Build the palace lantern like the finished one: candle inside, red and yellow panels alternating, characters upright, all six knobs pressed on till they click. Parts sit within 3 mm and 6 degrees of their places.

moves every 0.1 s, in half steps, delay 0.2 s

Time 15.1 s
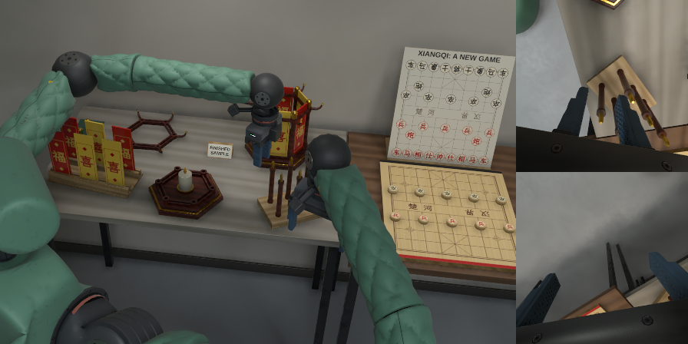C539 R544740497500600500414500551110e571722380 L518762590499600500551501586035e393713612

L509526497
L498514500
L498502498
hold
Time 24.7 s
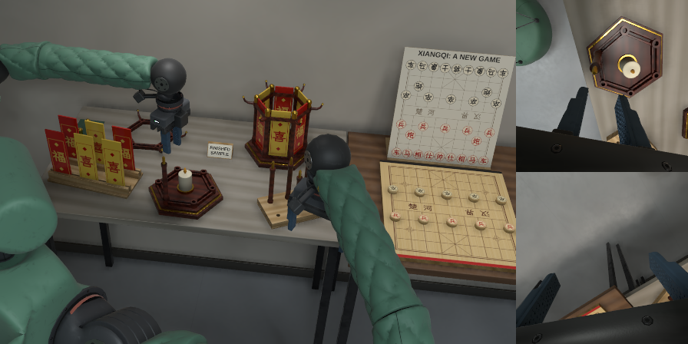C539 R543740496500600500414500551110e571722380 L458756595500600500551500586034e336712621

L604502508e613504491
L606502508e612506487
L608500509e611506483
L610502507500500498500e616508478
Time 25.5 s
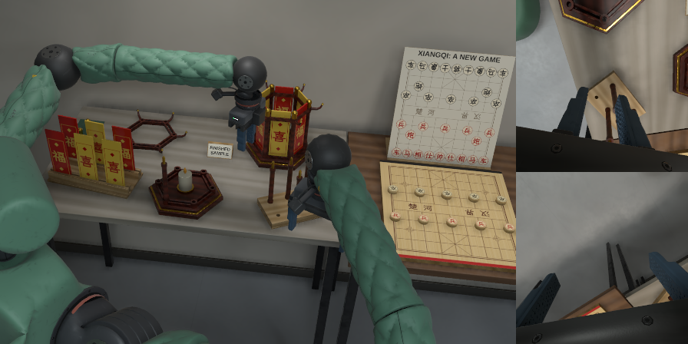C539 R544740497500600500414500551110e571722380 L508756599499600500551501586034e382711615

L534544504e544532490
L506534501
L498516502
L498502500
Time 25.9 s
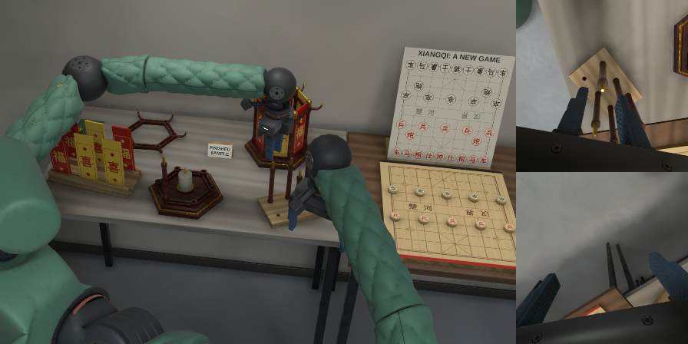C539 R544740497500600500414500551110e571722380 L524765600499600500551501586034e397716611

hold
hold
hold
hold
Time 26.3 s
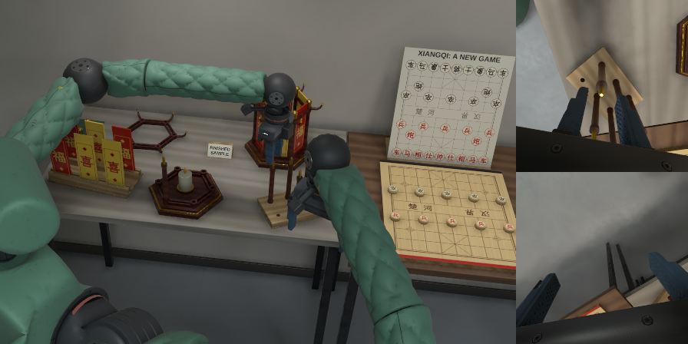C539 R544740497500600500414500551110e571722380 L524767600500600500551500586034e397717611

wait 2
L496494499
hold
L496496497
hold
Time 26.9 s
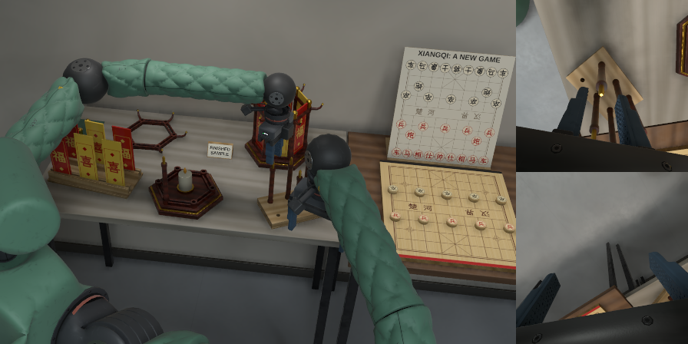C539 R544740497500600500414500551110e571722380 L524767601500600500551500586034e397717611

hold
L496512499
L496528499
L498542500
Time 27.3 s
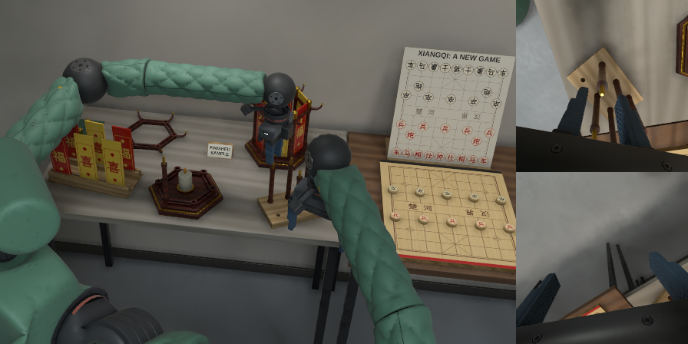C539 R544740497500600500414500551110e571722380 L524767600500600500551500586034e397717611

L498550500e516530501
L496544499
L496532499
L496516499
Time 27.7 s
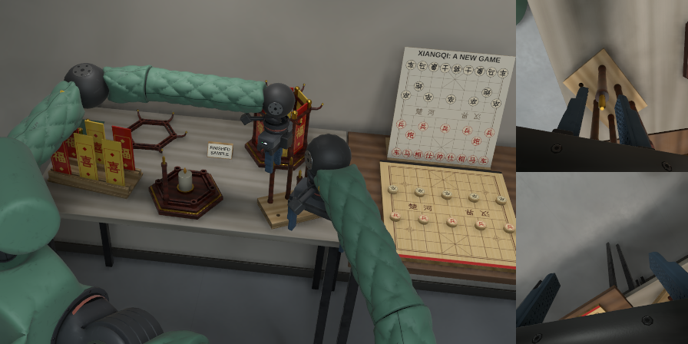C539 R544740497500600500414500551110e571722380 L524776600500600500551500586034e397722612

hold
hold
L498496498500500500474
hold
hold
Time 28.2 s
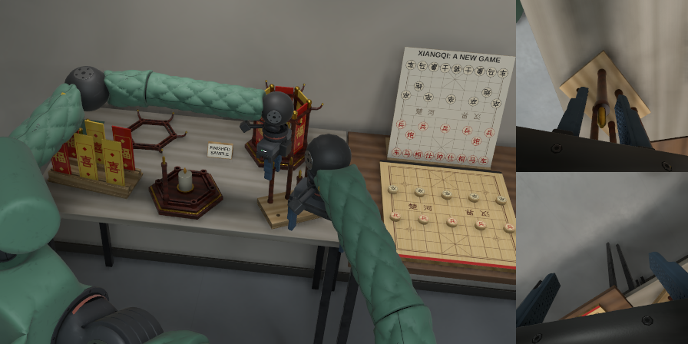C539 R544740497500600500414500551110e571722380 L524781601500600500551500586034e397724613

hold
hold
hold
hold
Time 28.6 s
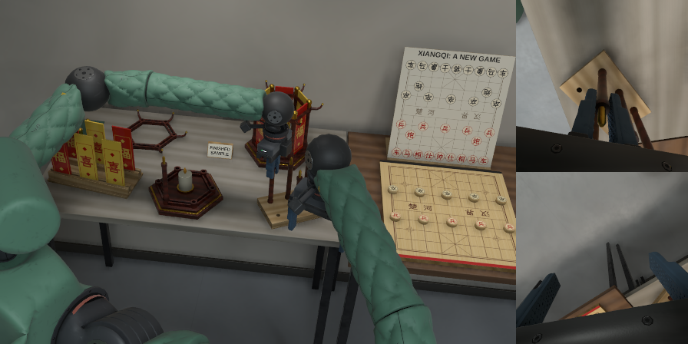C539 R544740497500600500414500551110e571722380 L524781600500600500551500586015e397724613

hold
L498478500
L498456500
L494436499e512476490
L490422500e508468489
L471412503e489464496
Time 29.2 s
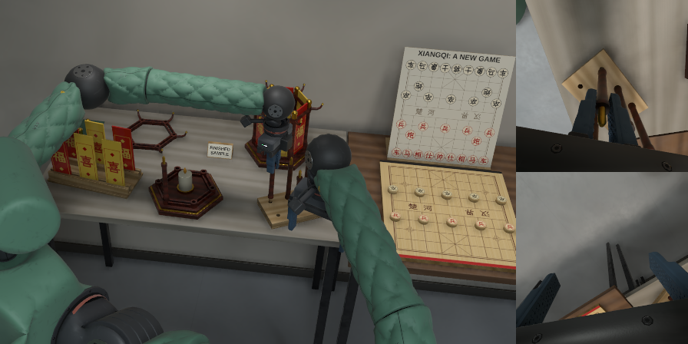C539 R544740497500600500414500551110e571722380 L524775600500600500551500586015e397722612

L448412507e467466504
L421430512e440476516
L402458513e423490523
L392476515e414498526
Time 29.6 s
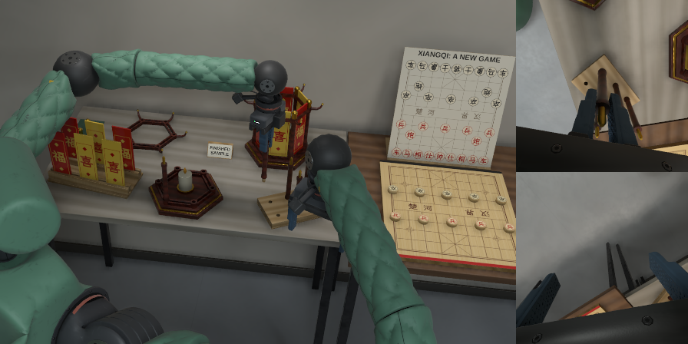C539 R544740497500600500414500551110e571722380 L516757602500600500551499586015e391713612

L390486515e413502523
L392490514e409508521
L392490514e410510517
L388490515e406510514
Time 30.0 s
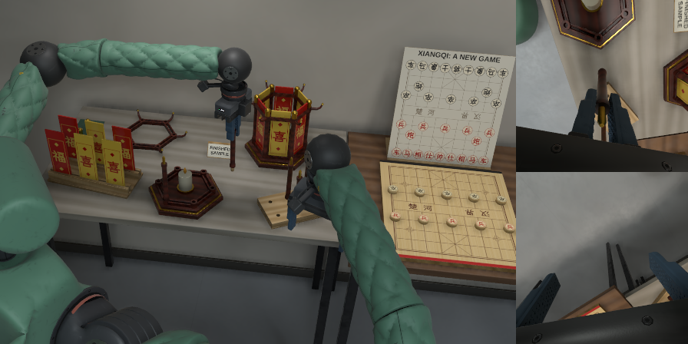C539 R543740497500600500414500551110e571722380 L493753605500600500551499586015e370710618

L390492515e407510510
L390492515e408514506
L392494515e406516502
L394506516e407518498
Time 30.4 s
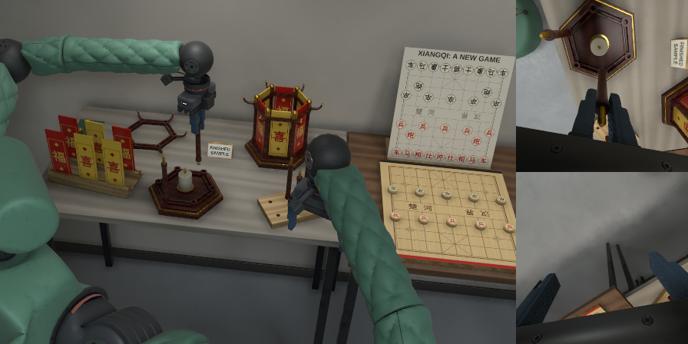C539 R543740497500600500414500551110e571722380 L469751609500600500551499586015e346711621

L398522513e411526497
L419554510e429540500
L448576507e455548504
L473572503e481538505
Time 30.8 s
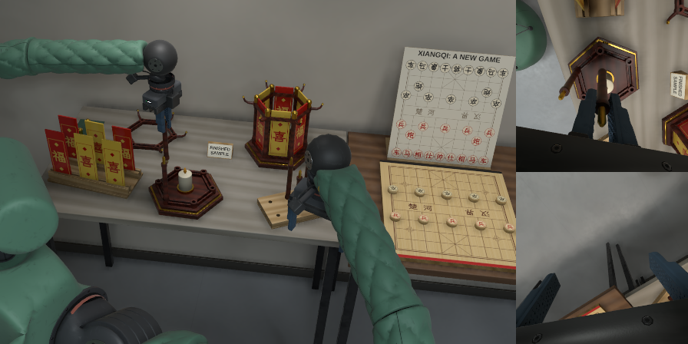C539 R543740497500600500414500551110e571722380 L447755612501600500551499586015e323715620

L490550500
L498524498
L498506498
L496498499
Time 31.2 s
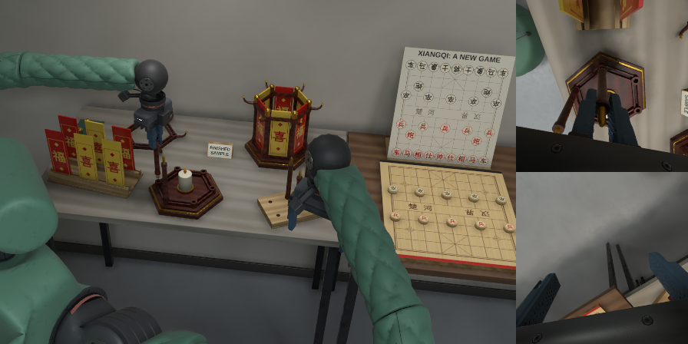C539 R544740497500600500414500551110e571722380 L442769613500600500551500586015e316722621

hold
hold
hold
hold
hold
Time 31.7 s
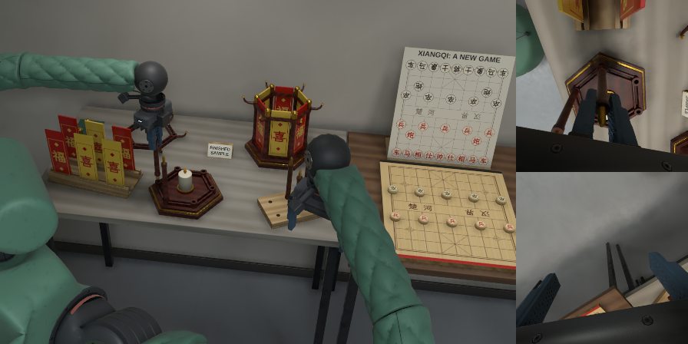C539 R544740497500600500414500551110e571722380 L442770613500600500551500586015e316723621

L498498498
hold
hold
L498498500
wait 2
L498506500
L498518500500500498500
L498524500
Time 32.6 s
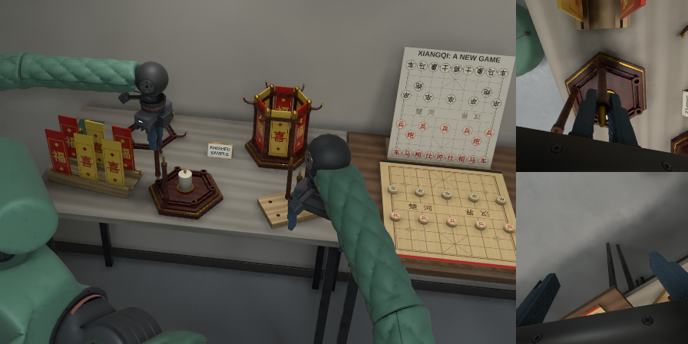C539 R544740497500600500414500551110e571722380 L442770613500600500551500586015e316723621

L496524499
L496514499
hold
hold
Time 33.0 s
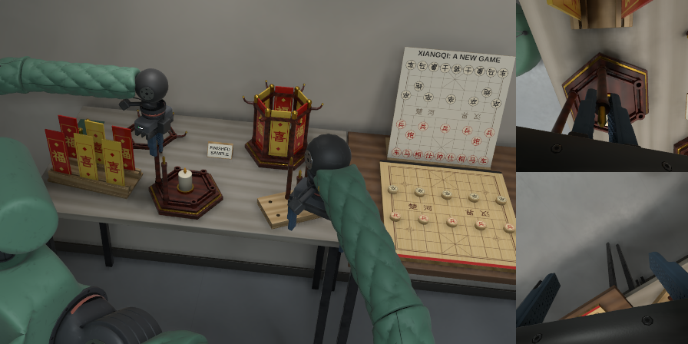C539 R544740497500600500414500551110e571722380 L442775613501600500551500586015e316726621

hold
L498498500500500500519
hold
hold
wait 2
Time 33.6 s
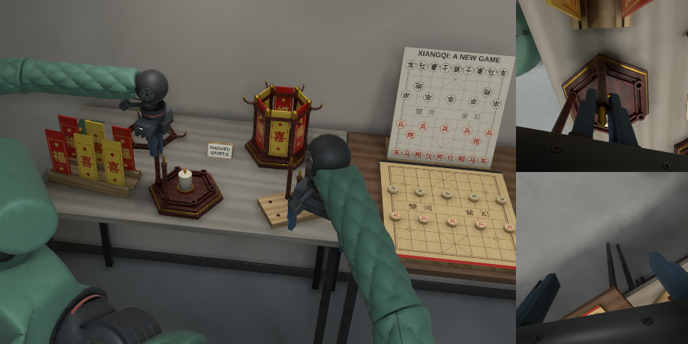C539 R544740497500600500414500551110e571722380 L442775613500600500551500586021e316726621

hold
L498486498
L498468498
L500442498e511474498
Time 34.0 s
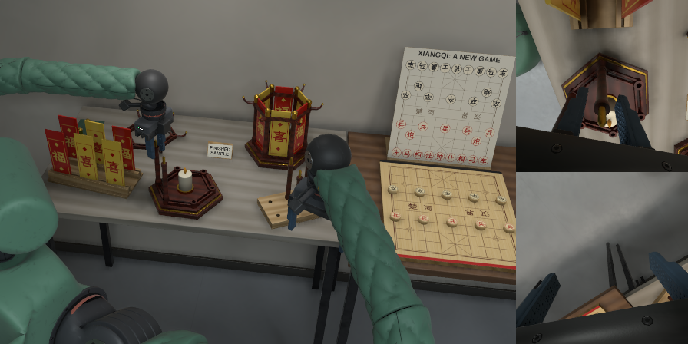C539 R544740497500600500414500551110e571722380 L442776613500600500551500586034e316726621

L502416498e517458495
L523414494
L559436486
L584464482
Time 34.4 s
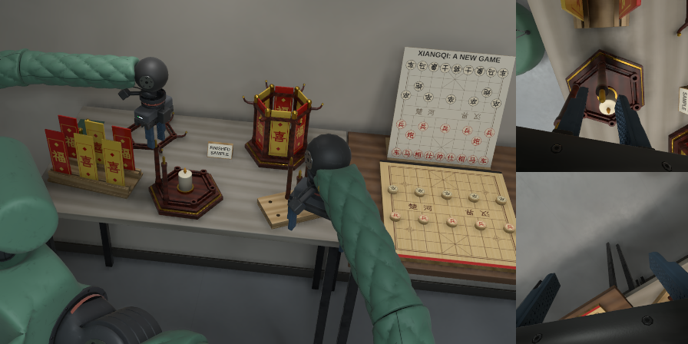C539 R544740497500600500414500551110e571722380 L442764612501600500551500586034e316720620

L597484480e606482507
L599496479e609486503
L598498477e612492499
L598498475e610500497
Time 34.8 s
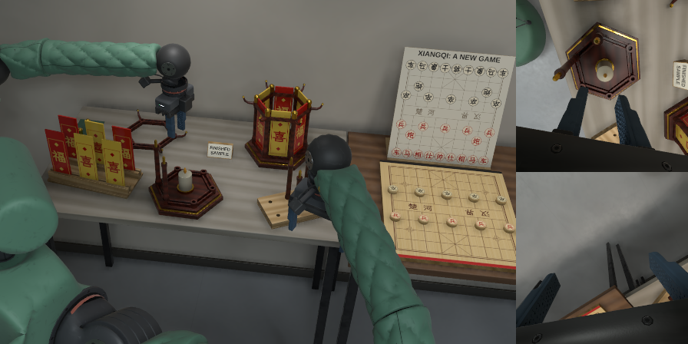C539 R544740497500600500414500551110e571722380 L460755609500600500551500586034e335714621

L600498477e613498491
L597500478e610500487
L597500478e611502483
L600500477e611504479
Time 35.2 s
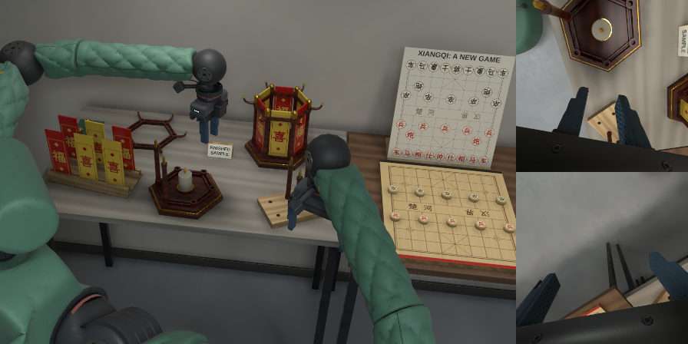C539 R544740497500600500414500551110e571722380 L483755604500600500551500586034e357712620

L600498477e610506475
L600500477e611508469
L597500478e608508464
L599500479e611510459
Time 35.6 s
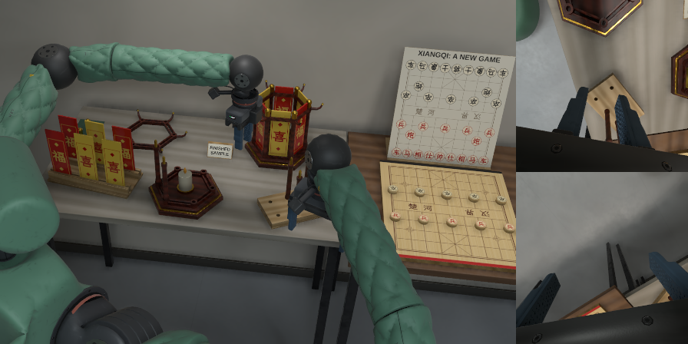C539 R544740497500600500414500551110e571722380 L505755599500600500551500586034e380711616

L597502478e610514454
L593516478e606524454
L587534481e599532455
L561542488e575534466
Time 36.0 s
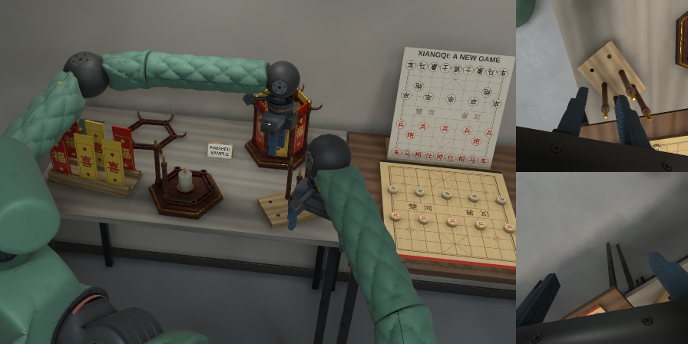C539 R544740497500600500414500551110e571722380 L528756594500600500551500586034e402711607

L527540495e544532483
L502530498e521528496
L496514499e513518496
L496502499500500500500
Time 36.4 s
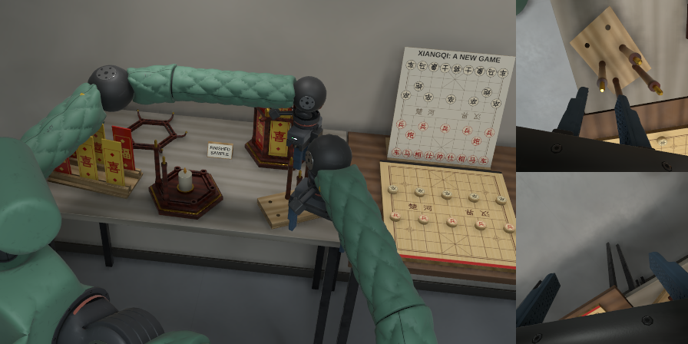C539 R544740497500600500414500551110e571721381 L542765591500600500551500586034e415716601

hold
hold
L498496500
hold
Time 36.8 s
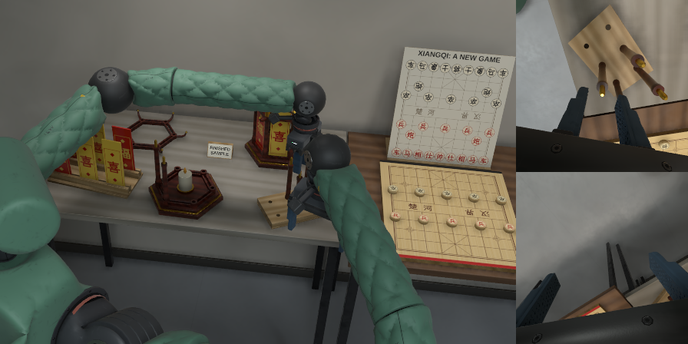C539 R544740497500600500414500551110e571722380 L542767591500600500551500586034e415717601

hold
hold
L496496499
hold
L496496499
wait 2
L498510500
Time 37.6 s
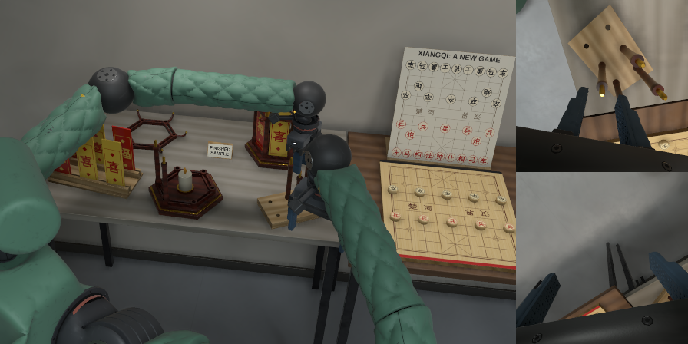C539 R544740497500600500414500551110e571721380 L542767591500600500551500586034e415717601

L498528500
L496544499
L496550499
L498544500e513532498
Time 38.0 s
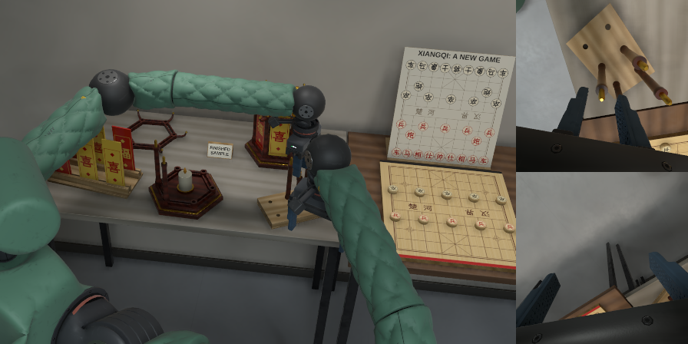C539 R544740497500600500414500551110e571721380 L542772592500600500551500586034e415719602

L498530498e515520495
L496516497
hold
hold
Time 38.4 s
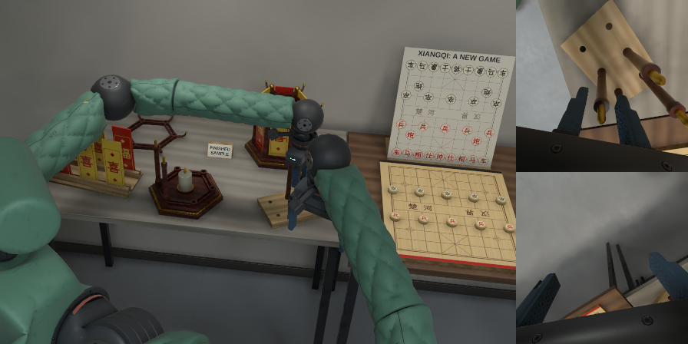C539 R544740497500600500414500551110e571721380 L542781591500600500551500586034e415724603

L498496500500500500474
hold
hold
hold
hold
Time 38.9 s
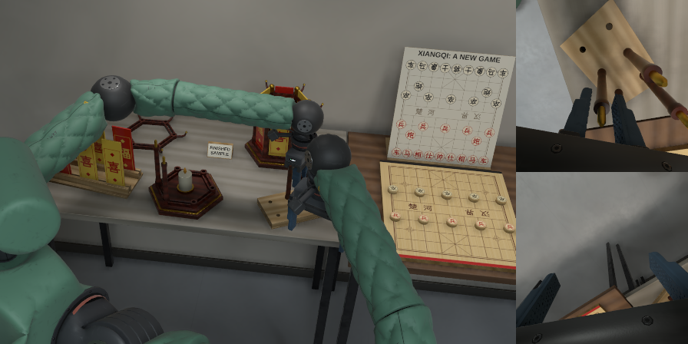C539 R544740497500600500414500551110e571721380 L542781592500600500551500586016e415724603

hold
L496478499
L496458499
L488438498
L476428498e492472497
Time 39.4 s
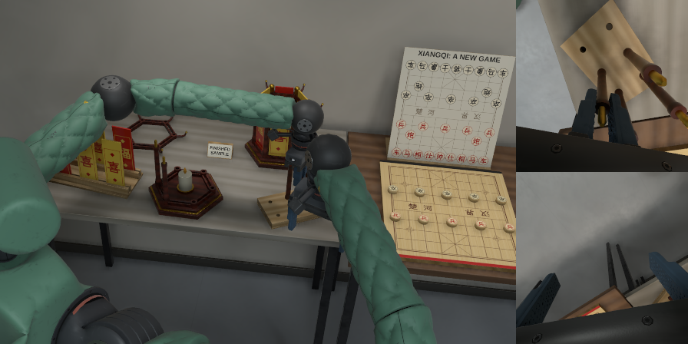C539 R544740497500600500414500551110e571722380 L542780592500600500551500586015e415724603

L443434500e463470514
L411450501e434476531
L394470502e420490539
L389482499498500500500e414498540
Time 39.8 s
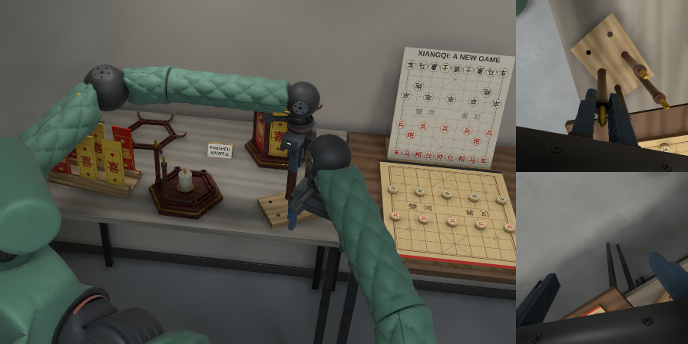C539 R544740497500600500414500551110e571721380 L536766591500600501551500586015e409716605

L389490499e410502537
L391490499e413502531
L389490499e412502527
L385490498e408502525
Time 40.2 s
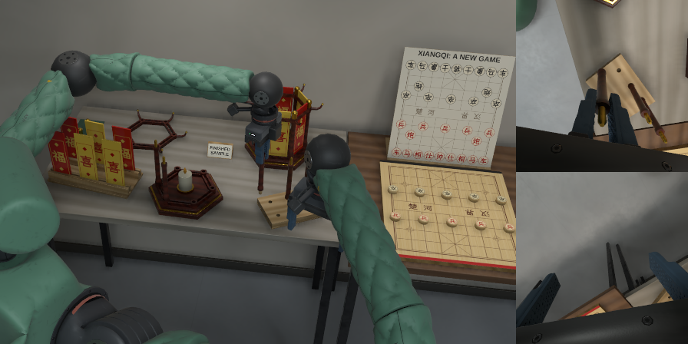C539 R543740497500600500414500551110e571722380 L513762592501600500551499586015e387713614

L387490498e409504521
L389496499e410508517
L392514499e412518515
L405532500
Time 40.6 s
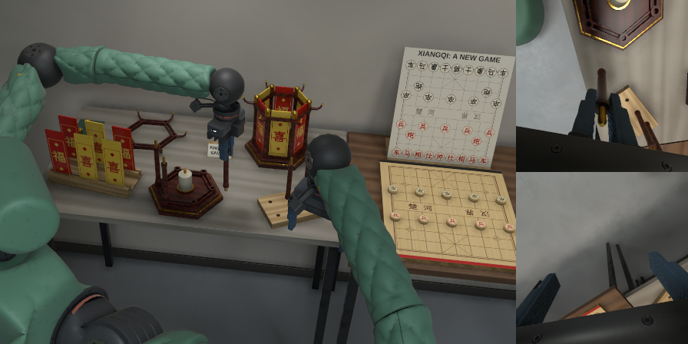C539 R544740497500600500414500551110e571722380 L489760591501600500551499586015e365712619

L439540499
L474540499
L494524499
L498508498
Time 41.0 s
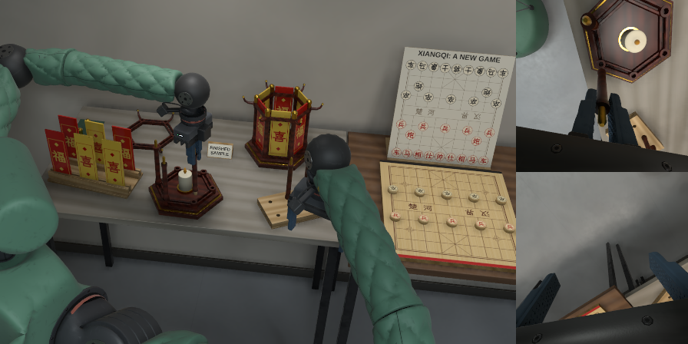C539 R543740497500600500414500551110e571722380 L470766591501600500551500586015e347716622

hold
hold
hold
hold
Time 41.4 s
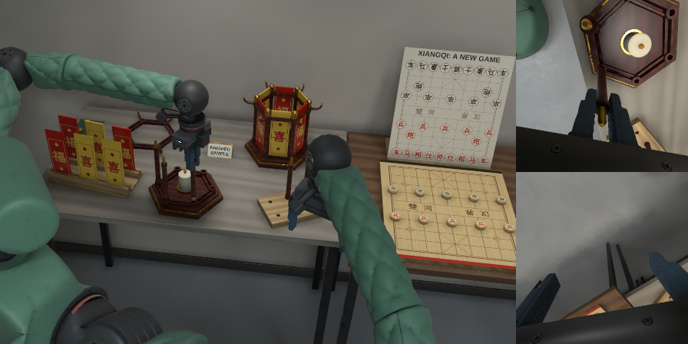C539 R544740497500600500414500551110e571722380 L469769591500600500551500586015e346718623

hold
L498498500
L498498500
L498500500
hold
